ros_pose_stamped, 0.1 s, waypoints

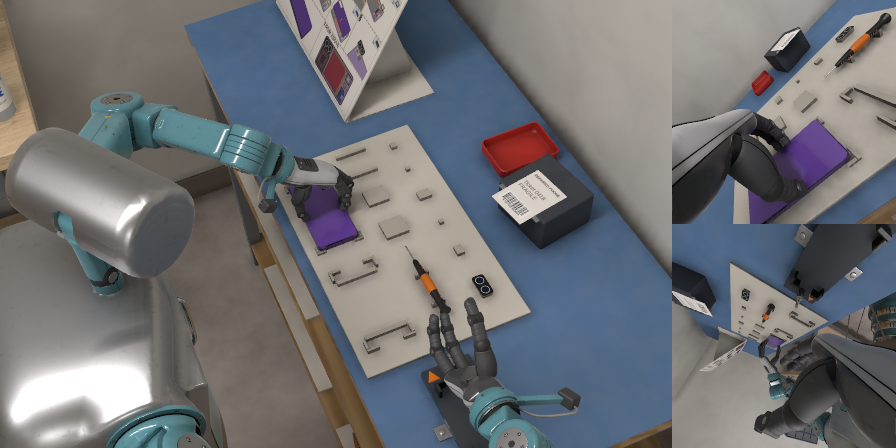R 501 -135 216, 16 89 42, -27 45 -85, 76, tips 15 1 124, 24 92 125, 7 92 125. L 448 273 34, 2 1 -100, -100 -1 -2, 55, tips 14 -15 124, 24 -83 126, 7 -86 126. Base. Camera 171 -765 1305, 17 61 -78, 92 -38 -9
right_pose: {position: {x: 0.5009, y: -0.1347, z: 0.2161}, orientation: {x: -0.521, y: 0.142, z: 0.071, w: 0.839}}
right_gripper: {position: 0.0758}
right_thumb: {thumb_x: 0.0155, thumb_y: 0.0014, thumb_z: 0.1240}
right_index: {index_x: 0.0236, index_y: 0.0922, index_z: 0.1255}
right_middle: {middle_x: 0.0065, middle_y: 0.0922, middle_z: 0.1251}
left_pose: {position: {x: 0.4478, y: 0.2725, z: 0.0338}, orientation: {x: -0.709, y: 0.705, z: -0.003, w: 0.009}}
left_gripper: {position: 0.0549}
left_thumb: {thumb_x: 0.0144, thumb_y: -0.0149, thumb_z: 0.1245}
left_index: {index_x: 0.0237, index_y: -0.0833, index_z: 0.1257}
left_middle: {middle_x: 0.0068, middle_y: -0.0862, middle_z: 0.1256}
base: {forward: 0.0000, left: 0.0000, turn_left: 0.000}

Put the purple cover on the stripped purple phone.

right_pose: {position: {x: 0.5006, y: -0.1339, z: 0.2160}, orientation: {x: -0.522, y: 0.140, z: 0.072, w: 0.838}}
right_gripper: {position: 0.0762}
right_thumb: {thumb_x: 0.0154, thumb_y: 0.0014, thumb_z: 0.1240}
right_index: {index_x: 0.0240, index_y: 0.0924, index_z: 0.1253}
right_middle: {middle_x: 0.0065, middle_y: 0.0925, middle_z: 0.1250}
left_pose: {position: {x: 0.4481, y: 0.2729, z: 0.0330}, orientation: {x: -0.709, y: 0.705, z: -0.002, w: 0.004}}
left_gripper: {position: 0.0371}
left_thumb: {thumb_x: 0.0154, thumb_y: -0.0269, thumb_z: 0.1235}
left_index: {index_x: 0.0234, index_y: -0.0792, index_z: 0.1255}
left_middle: {middle_x: 0.0065, middle_y: -0.0790, middle_z: 0.1245}
base: {forward: 0.0000, left: 0.0007, turn_left: 0.000}
